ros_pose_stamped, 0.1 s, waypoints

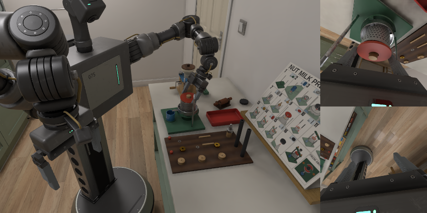R 422 -388 398, 0 0 -100, 0 -100 0, 110. L 364 351 157, -30 -36 -88, 83 -56 -6, 91. Base. Camera 752 -565 768, -44 70 -56, 86 52 -2
right_pose: {position: {x: 0.4223, y: -0.3875, z: 0.3982}, orientation: {x: 1.000, y: 0.000, z: 0.000, w: 0.000}}
right_gripper: {position: 0.1100}
left_pose: {position: {x: 0.3642, y: 0.3515, z: 0.1566}, orientation: {x: 0.853, y: 0.463, z: -0.225, w: 0.088}}
left_gripper: {position: 0.0910}
base: {forward: 0.0000, left: 0.0000, turn_left: 0.000}

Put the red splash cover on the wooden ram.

right_pose: {position: {x: 0.4217, y: -0.3877, z: 0.3981}, orientation: {x: 1.000, y: 0.000, z: 0.000, w: 0.000}}
left_pose: {position: {x: 0.3638, y: 0.3519, z: 0.1524}, orientation: {x: 0.856, y: 0.457, z: -0.214, w: 0.116}}
left_gripper: {position: 0.0864}
base: {forward: 0.0000, left: 0.0000, turn_left: -0.001}
